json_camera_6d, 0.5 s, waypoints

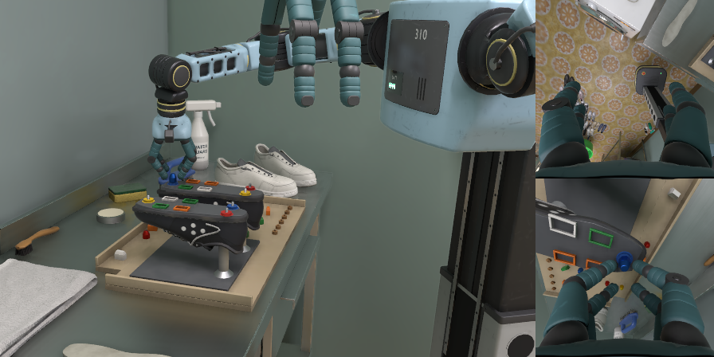R -211 -19 1210, -5 90 44, -99 0 -11, 20, tips 19 -18 131, 19 18 131, -19 17 131, -19 -17 131. L 31 -87 480, -3 96 28, -23 -28 93, 112, tips 19 66 131, 19 -66 131, -19 -66 131, -19 66 131. Base. Camera 1413, 3 -96 -28
{"right": {"position": [-0.211, -0.019, 1.210], "rotation": [0.100, 0.443, -0.891, -0.994, -0.001, -0.112], "gripper": 0.020, "thumb": [0.019, -0.018, 0.131], "index": [0.019, 0.018, 0.131], "middle": [-0.019, 0.017, 0.131], "ring": [-0.019, -0.017, 0.131]}, "left": {"position": [0.031, -0.087, 0.480], "rotation": [-0.972, 0.036, -0.231, -0.231, -0.284, 0.931], "gripper": 0.112, "thumb": [0.019, 0.066, 0.131], "index": [0.019, -0.066, 0.131], "middle": [-0.019, -0.066, 0.131], "ring": [-0.019, 0.066, 0.131]}, "base": [0.000, 0.000, 0.000]}

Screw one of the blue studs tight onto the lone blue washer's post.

{"right": {"position": [-0.226, -0.016, 1.198], "rotation": [0.954, 0.255, -0.155, -0.224, 0.270, -0.936], "gripper": 0.020, "thumb": [0.019, -0.018, 0.131], "index": [0.019, 0.017, 0.132], "middle": [-0.019, 0.017, 0.131], "ring": [-0.019, -0.017, 0.131]}, "left": {"position": [0.031, -0.087, 0.480], "rotation": [-0.972, 0.035, -0.231, -0.231, -0.284, 0.931], "gripper": 0.112, "thumb": [0.019, 0.066, 0.131], "index": [0.019, -0.066, 0.131], "middle": [-0.019, -0.066, 0.131], "ring": [-0.019, 0.066, 0.131]}, "base": [0.000, 0.000, 0.000]}
